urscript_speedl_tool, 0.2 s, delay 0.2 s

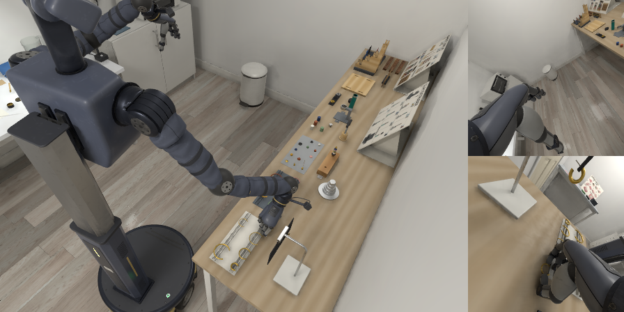R 179 1148 622, -7 100 5, -58 0 -82, 12, tips 17 27 106, 18 65 107, 6 43 74, -10 40 66, -21 39 59. L -249 623 1187, 0 100 0, -43 0 -90, 96, tips 15 12 123, 21 -106 124, 4 -106 125, -13 -107 122, -28 -104 102. Base. Camera 1945, 2 74 67, 100 -3 0

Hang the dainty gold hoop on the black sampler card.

speedl(in_tool([0.000, 0.000, 0.000, 0.00, 0.00, 0.00]), a=5) # right
rq_move(236) # right
set_thumb([0.000, 0.000, 0.000]) # right
set_index([0.000, 0.000, 0.000]) # right
set_middle([0.000, 0.000, -0.012]) # right
set_ring([0.000, 0.000, -0.012]) # right
set_little([-0.001, 0.000, -0.006]) # right
speedl(in_tool([0.000, 0.000, 0.000, 0.00, 0.00, 0.00]), a=5) # left
rq_move(0) # left
set_thumb([0.000, 0.000, 0.000]) # left
set_index([0.000, 0.000, 0.000]) # left
set_middle([0.000, 0.000, 0.000]) # left
set_ring([0.000, 0.000, 0.000]) # left
set_little([0.000, 0.000, 0.000]) # left
set_base([0.000, 0.000, 0.00])
